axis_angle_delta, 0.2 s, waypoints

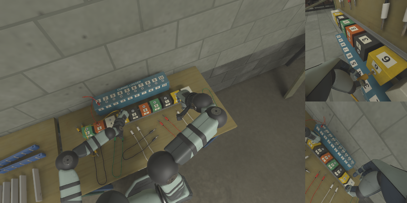R 391 -383 1233, 0 0 -100, 100 0 0, 15, tips 13 20 104, 12 59 106, 5 36 62, -8 34 55. L 624 -76 920, 75 30 -59, -33 94 6, 3, tips 14 -29 104, 13 -50 104, 6 -38 53, -9 -36 46. Base. Camera 116 -170 1915, 45 -13 -89, -38 -92 -6

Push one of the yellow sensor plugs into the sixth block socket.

right position: 0.0 0.0 0.0; gripper: 1.5; thumb: -0.1 0.0 0.1; index: 0.0 0.0 0.0; middle: 0.0 0.0 0.0; ring: 0.0 0.0 0.0
left position: 0.0 0.0 -0.8; rotation: 0.59 0.81 0.02 0.1; gripper: 0.0; thumb: 0.1 -0.8 -0.2; index: 0.1 0.8 -0.3; middle: 0.0 0.0 0.0; ring: 0.0 0.0 0.0
